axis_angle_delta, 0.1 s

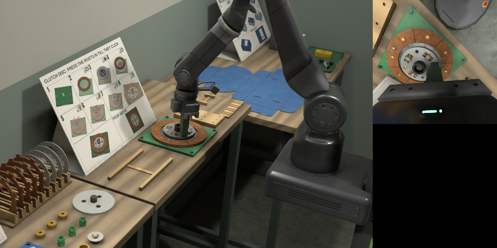R 469 36 40, 0 0 -100, -70 72 0, 0. Base. Camera -200 1625 939, 34 -82 -45, -91 -42 7

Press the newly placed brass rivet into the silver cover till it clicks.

position: 0.1 -0.4 1.3; rotation: -0.04 0.32 -0.95 0.8; gripper: 0.0
base: 0.0 0.0 0.0
